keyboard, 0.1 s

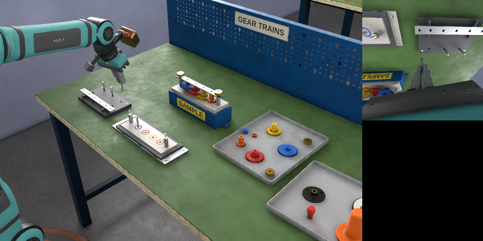R -252 705 1315, 18 95 26, -83 0 56, 4. Camera 834, -3 56 83, 100 5 0

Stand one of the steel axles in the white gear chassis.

> d12 r2 s19 e2 x4
